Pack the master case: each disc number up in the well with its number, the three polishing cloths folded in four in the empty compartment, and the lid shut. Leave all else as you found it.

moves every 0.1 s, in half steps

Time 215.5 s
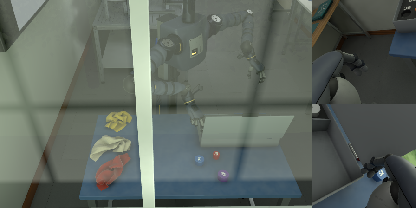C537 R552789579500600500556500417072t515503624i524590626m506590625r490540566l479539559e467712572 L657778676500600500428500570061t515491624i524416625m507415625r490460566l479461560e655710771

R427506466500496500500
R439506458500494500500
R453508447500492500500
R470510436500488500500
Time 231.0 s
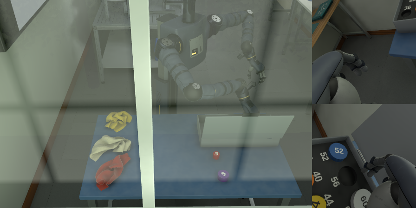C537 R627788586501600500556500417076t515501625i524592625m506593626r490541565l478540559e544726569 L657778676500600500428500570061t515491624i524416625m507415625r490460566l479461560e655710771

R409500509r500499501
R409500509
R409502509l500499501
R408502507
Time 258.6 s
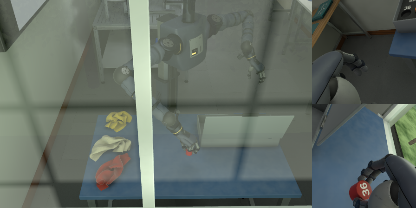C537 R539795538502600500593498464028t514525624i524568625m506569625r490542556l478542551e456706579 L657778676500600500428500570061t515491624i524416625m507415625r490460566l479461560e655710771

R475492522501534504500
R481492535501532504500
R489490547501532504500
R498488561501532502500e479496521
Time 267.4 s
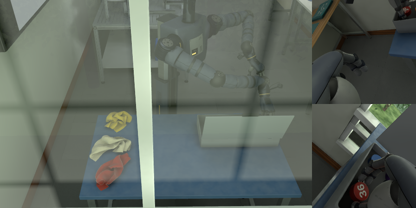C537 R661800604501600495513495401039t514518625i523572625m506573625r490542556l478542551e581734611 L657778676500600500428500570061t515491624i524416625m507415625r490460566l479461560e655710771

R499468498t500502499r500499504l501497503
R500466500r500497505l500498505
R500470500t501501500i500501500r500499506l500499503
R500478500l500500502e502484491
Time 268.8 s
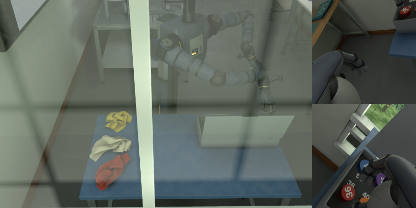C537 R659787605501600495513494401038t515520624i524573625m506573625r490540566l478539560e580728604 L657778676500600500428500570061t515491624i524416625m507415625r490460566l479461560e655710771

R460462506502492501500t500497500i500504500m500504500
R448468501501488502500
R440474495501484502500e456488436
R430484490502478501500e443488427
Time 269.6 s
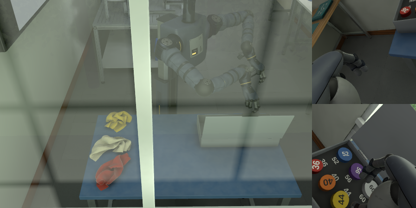C537 R631778602501600497541497409045t515517624i524577625m506577625r490540566l478539560e557725576 L657778676500600500428500570061t515491624i524416625m507415625r490460566l479461560e655710771

R418496483502472501500e415486446
R416496484502472501500e410482450
R418494483502474501500e408480457
R429496486503476503500e415486467
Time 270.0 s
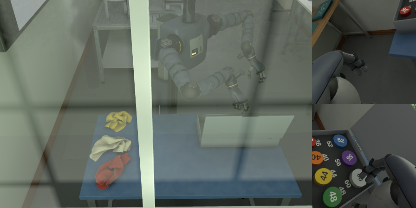C537 R613777599501600499558498419045t515517624i524577625m506577625r490540566l478539560e537722566 L657778676500600500428500570061t515491624i524416625m507415625r490460566l479461560e655710771

R442498488503480503500e429488478
R455500490502486501500
R470498492500490500500
R484500496
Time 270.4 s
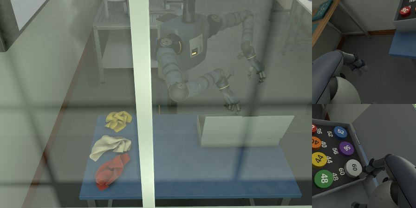C537 R603777596501600500568500426045t515517624i524577625m506577625r490540566l478539560e525720562 L657778676500600500428500570061t515491624i524416625m507415625r490460566l479461560e655710771

R496500499501498502500
hold
hold
hold
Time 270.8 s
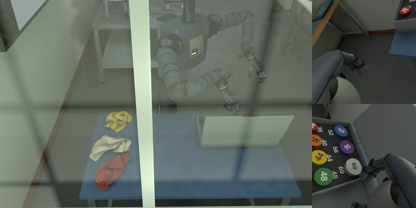C537 R603777596500600500568500427045t515517624i524577625m506577625r490540566l478539560e524720562 L657778676500600500428500570061t515491624i524416625m507415625r490460566l479461560e655710771

B493500500
B480500500
B466500499
B455500499
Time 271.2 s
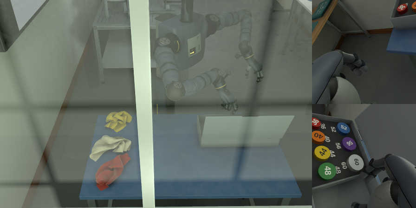C537 R600778599499600501568501427045t515517624i524577625m506577625r490540566l478539560e519720567 L654779679500600500428500570061t515491624i524416625m507415625r490460566l479461560e650710776

B446500499
R495498504499500498500 B440500499
B438500498
B440500498
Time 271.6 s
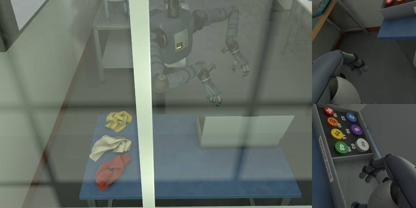C537 R579777619500600500568500427045t515517624i524577625m506577625r490540566l478539560e500720584 L634778699500600500428500570061t515491624i524416625m507415625r490460566l479461560e632710793

B444500499
B451500499
B462500499
B475500500
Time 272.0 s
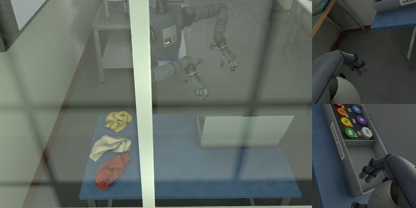C537 R562777634501600500568499427045t515517624i524577625m506577625r490540566l478539560e484720599 L618778713501600499429501570061t515491624i524416625m507415625r490460566l479461560e617710808

hold
R507504494 B498500496
B501500486
B500500475
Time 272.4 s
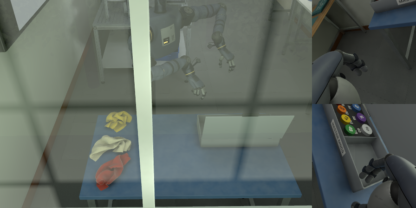C537 R560777634500600500567500425045t515517624i524577625m506577625r490540566l478539560e480720601 L617778712500600500430500571061t515491624i524416625m507415625r490460566l479461560e616710808

L496496499 B500500464
R494498500 B500500454
B500500445
L501502496 B500500437
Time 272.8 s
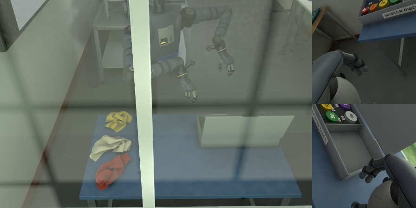C537 R548777628500600500558500419045t515517624i524577625m506577625r490540566l478539560e463720604 L613778700500600499438501579061t515491624i524416625m507415625r490460566l479461560e625710791

B500500431
B500500426
R496498501 B500500423
B500500420
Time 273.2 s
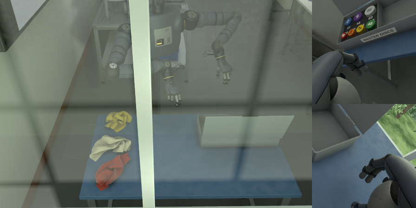C537 R521777618500600500537500407045t515517624i524577625m506577625r490540566l478539560e435720615 L602778672500600500459500591061t515491624i524416625m507415625r490460566l479461560e635710761

B500500420
B500500421
B500500424
B500500429
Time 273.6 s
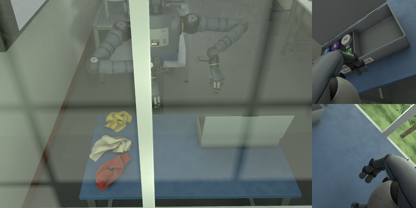C537 R494777616500600500514500401045t515517624i524577625m506577625r490540566l478539560e409720633 L584778649500600500481500598061t515491624i524416625m507415625r490460566l479461560e637710728

B500500435
B500500442
B500500450
B500500460
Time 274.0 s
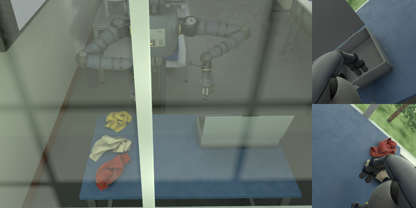C537 R473777618500600500496500400045t515517624i524577625m506577625r490540566l478539560e393720650 L568778635500600500499500600061t515491624i524416625m507415625r490460566l479461560e634710703

R502500499 L502500501 B500500470
B500500481
R502500501 B500500491
R504500501 L502500501 B508500498
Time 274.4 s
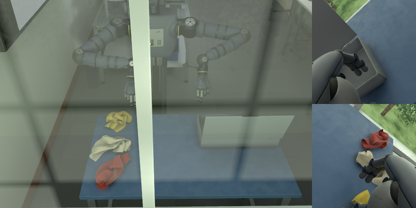C537 R465777620500600500490500401045t515517624i524577625m506577625r490540566l478539560e388720656 L562778631500600500505500600061t515491624i524416625m507415625r490460566l479461560e632710694

B522500500
B538500501
B548500500
B552500500
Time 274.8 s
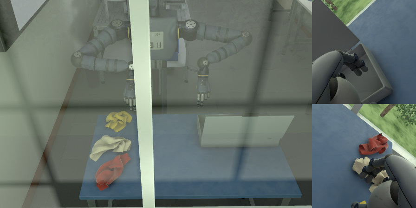C537 R465777609500600499490499401045t515517624i524577625m506577625r490540566l478539560e387720642 L561778621500600499505501600061t515491624i524416625m507415625r490460566l479461560e631710681

B549500500
B538500500
B522500500
hold
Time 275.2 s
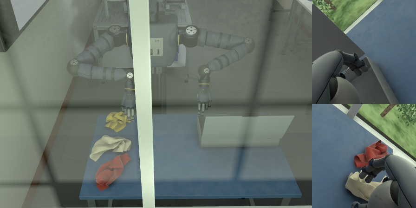C537 R464778588500600501490501401045t515517624i524577625m506577625r490540566l478539560e386720626 L560779599500600500506500600061t515491624i524416625m507415625r490460566l479461560e631710664

hold
hold
hold
hold
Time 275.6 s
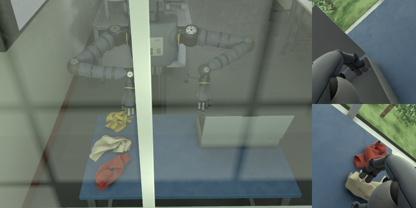C537 R464777590500600500490500401045t515517624i524577625m506577625r490540566l478539560e386720626 L560778601500600499505501600061t515491624i524416625m507415625r490460566l479461560e631710664

hold
hold
hold
R495502506500498500500 L488500502500502500500t500493500i500505500m500505500
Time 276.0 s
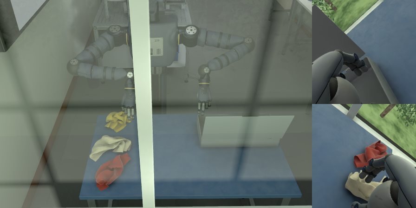C537 R464777589500600500490500401045t515517624i524577625m506577625r490540566l478539560e386720626 L560778600500600500506500600061t515491624i524416625m507415625r490460566l479461560e631710664

R488506508500496500500 L475500501500504500500
R478508511500496500500 L459500502500506500500i500505500
R471510515500494500500 L445500504500510500500t501500500i500501500
R466512521500490500500 L431500506500512500500t501495500i499503500m500502500r500500499l500500499
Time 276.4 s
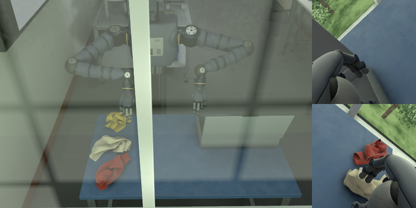C537 R461778591500600500492500400045t515517624i524577625m506577625r490540566l478539560e382720630 L554778601500600500509500600049t515485624i524421625m507420625r490460566l479461560e628714657

R461514524500490500500 L423500507500512500500t500499500i500502500m500503500r500501500l501500500
R460516527500490500500 L418502506500512500500t500494500i500504500r500500499l500500499
R460516527500488500500 L416506506500514500500t500501500i500501500r500500501l500500501e450534423
R459516525500488500500 L416510506500512500500e443534423
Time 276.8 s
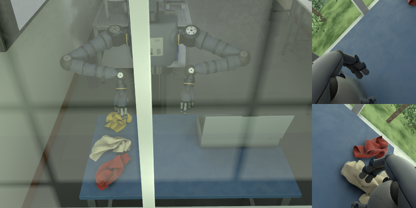C537 R452782597500600500501500400045t515517624i524577625m506577625r490540566l478539560e373720640 L535779602500600500520500598043t515481624i524424625m507423625r490460565l479461559e620721641

R457514525500490500500 L418510504500512500500
R457516525500490500500 L416512506500512500500
R460516527500490500500 L416514506500510500500
R460516527500490500500e467484558 L418514506500510500500
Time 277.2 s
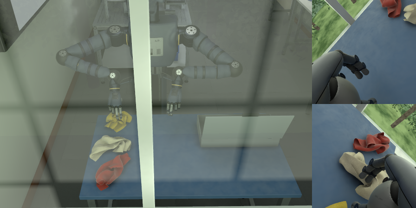C537 R443785602500600500509500400045t515517624i524577625m506577625r490540566l478539560e365718652 L517781603500600500528500596045t515483624i523423625m507423625r490460566l478461560e605730627

R457514525500488500500e472478559 L418514504500510500500
R457514525500488500500 L418514506500512500500
R459516525499490498500 L418514506500512500500e423522460
R459516525499490498500 L418514506500510500500e424520464
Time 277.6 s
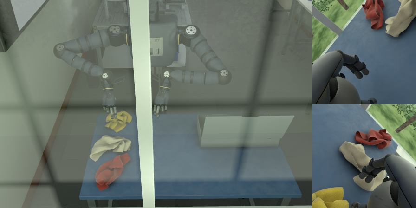C537 R435788607500600500517500401045t515517624i524577625m506577625r490540566l478539560e359714665 L501784604500600500535500594045t515483624i523423625m507423625r490460566l478461560e589736617

R459516525500490500500 L418512506500510500500e422520471
R458516527502490499500 L418514506500510500500e424518477
R459516525500490500500 L420514505498510501500e425514481
R465512521500490500500 L430510504498510501500
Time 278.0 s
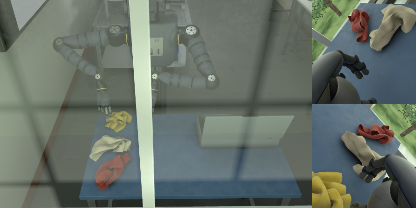C537 R425792613500600499525499403045t515517624i524577625m506577625r490540566l478539560e356710677 L481788605501600500543500590045t515483624i523423625m507423625r490460566l478461560e572739611

R472510519500492500500 L442508503501508502500
R479508513500494500500 L457506503501506502500
R486506508500496500500 L470506503
R493504506 L485502500498502501500
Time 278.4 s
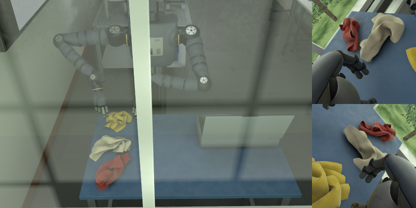C537 R420794616500600499530499405045t515517624i524577625m506577625r490540566l478539560e356708683 L471789605500600500547500588045t515483624i523423625m507423625r490460566l478461560e563741610

R499502502 L496500499
hold
hold
R496500501500492500500t500505500i500496500m500495500 L492506500500504500500t500496500i500505500m500504500
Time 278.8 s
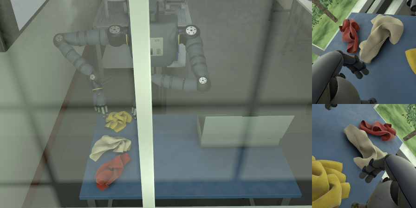C537 R420794616500600500531499405045t515517624i524577625m506577625r490540566l478539560e356708684 L471789605500600499547500588045t515483624i523423625m507423625r490460566l478461560e562741610

R492500502500484500500 L480512502500508500500
R489502503500476500500i500496500 L466518504500512500500t500496500i500505500m500504500
R485504505500470500500t500502500i500499500m500499500 L457522503499514502500t500497500i500504500m500504500e472502498
R482504503500468500500t500509499i500497500m500497499r500500499l501500499 L453524504499516502500t500497500
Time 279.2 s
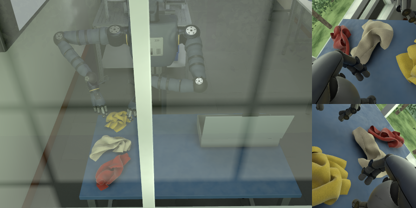C537 R417795617500600500548500412035t515522624i524573625m506572625r490540566l478539560e355707687 L463794606500600499555501583034t515479624i523430625m506429625r490460566l478461560e557742610

R484504503500468500500t500501500i500499500m500499500r500499500l501500500 L453524504499518502500t499500500i500501500m500500501
R484504503500468500500t500508498i500496499m500495499r500500498l500500499 L455524503498518501500t500495500i500503500m500502500r500500499l500500499
R485504505500466500500t500496501i500500501m500501501r500500501l500500501 L455524503498516501500t500498500i501500500m500501500
R483504505500466500500i500500501 L457524504499512502500t500494499i500503499m500503499
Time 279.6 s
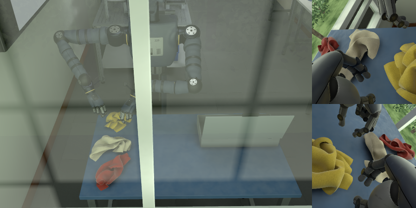C537 R413796618500600500568500427029t515526624i524571625m506569625r490540565l479539559e355706689 L453799606499600498565502576029t515475624i524432625m506430625r490460566l478461559e550744611

R485504505500468500500 L461524503499510502500t500500501i500499500m500501500
R487504504500470500500 L467524502t500501500r500500501
R489502503500472500500t500499500 L471522502m500499501e473506506
R490502503500478500500 L474524504500502500500t500501500i500499500
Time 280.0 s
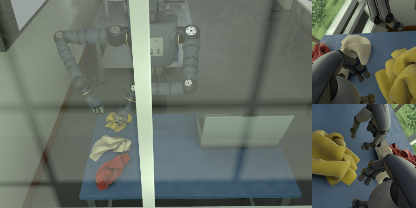C537 R410797618500600500582500442033t515523625i524571626m506571625r490540566l479539560e355706688 L446804607498600498568503573030t515476624i524431625m506431625r490460566l478461559e544746612

R494500502500484500500 L474522504
R498500501 L476522503e480524518
L480522502e485536525
L486522502e491534526
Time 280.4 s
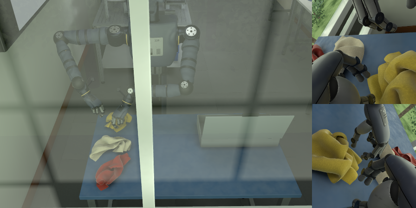C537 R409797618500600500585500447034t515522625i524571626m506571625r490540566l479539560e355706688 L441809607499600498569502573030t515476624i524431625m506430626r490460566l478461559e539750616

L492518500e496526520
L496518501e499522517
L498518501e501522516
L500516500e503520516
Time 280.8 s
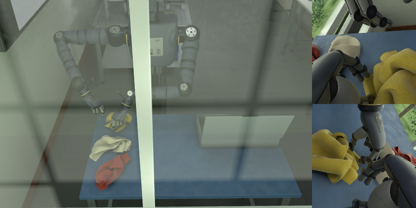C537 R409797619500600500584500446034t515522625i524571626m506571625r490540566l479539560e355706688 L440813607499600498569502573030t515476624i524431625m506430626r490460566l478461559e538756620

L500512500e503518516
L500510500e503516516
L500508500e502516514
L502506499
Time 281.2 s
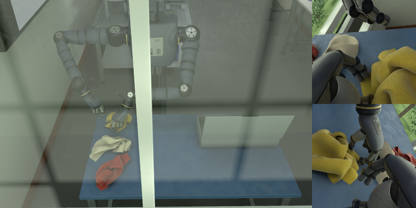C537 R410797619500600500584500446034t515522625i524571626m506571625r490540566l479539560e355706688 L439815607498600498569503573031t515476624i524431625m506430626r490460566l478461559e538759623

L502506501
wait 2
Lt500496500i500504500m500505500
Lt500495500i500505500m500506500
Li500505500m500506500
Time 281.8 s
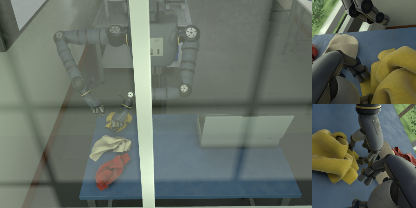C537 R410797619500600500584500446034t515522625i524571626m506571625r490540566l479539560e355706688 L440815607498600498569503573025t515474624i524434625m506434626r490460566l478461559e538760623

Lt500495500i500505500m500506500
Lt501495500i500505500m500506500
Lt501495500i500505500m500506500
Lt501494500i500505500m500506500
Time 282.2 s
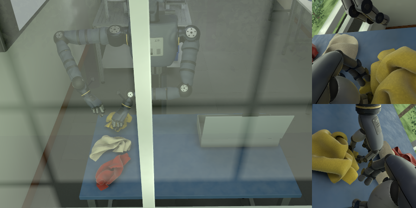C537 R410797619500600500584500446034t515522625i524571626m506571625r490540566l479539560e355706688 L440815608499600498569502573015t515471625i524440625m506441626r490460566l478461559e538760623

Lt500494500i500505500m500506500
Lt500493500i500505500m500506500
Lt500492499i500506500m500506499
Lt500492499i500506500m500506499
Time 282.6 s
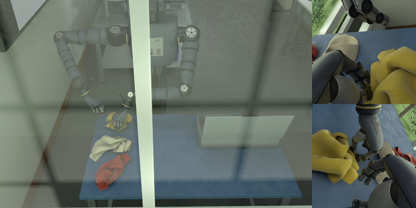C537 R410797619500600500584500446034t515522625i524571626m506571625r490540566l479539560e355706688 L440815608498600498569503573004t514466625i524446626m507449626r490460566l478461559e538760623

Lt501492499i500506499
Li500506499m500504500
Lt501495499i499502499m499502499
Lt501485495i497507497m499508496r500500498l501500499
